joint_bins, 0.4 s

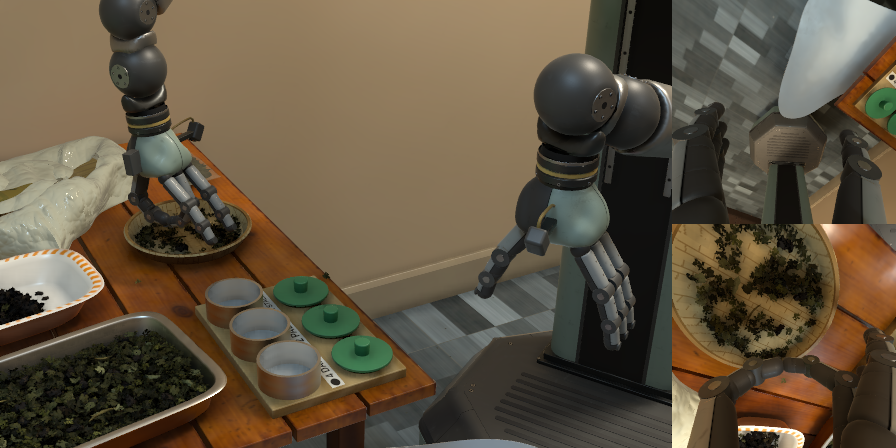R joints 41 74 -73 78 -58 2 -1, 394 -540 55, -1 14 -99, -3 99 14, 0, tips 0 -9 129, 23 91 138, 0 5 130, -23 91 138. L joints 11 -4 -24 104 2 -115 113, 474 58 163, 0 0 -100, 0 -100 0, 126, tips 0 76 145, 23 -74 147, 0 -74 147, -23 -74 147. Torso joints 640. Base. Camera 1357 343 724, -75 -47 -46, -53 85 0

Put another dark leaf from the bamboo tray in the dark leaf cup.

119 135 131 147 135 111 171 3 128 123 128 128 133 125 128 133 129 128 133 125 128 128 128 128 128 128 128 255 128 128 128 128 128 128 128 128 128 128 128 128 128 128 128 128
